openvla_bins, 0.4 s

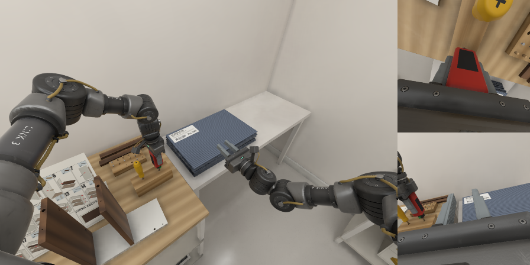R 105 55 712, -56 -55 62, 83 -37 42, 32. L -197 124 784, -1 75 66, -67 -50 56, 42. Base. Head 12 42. Camera 770, 0 -74 -67

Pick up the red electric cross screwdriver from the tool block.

128 128 128 128 128 128 74 128 120 121 128 128 128 75 128 128 128 128 128
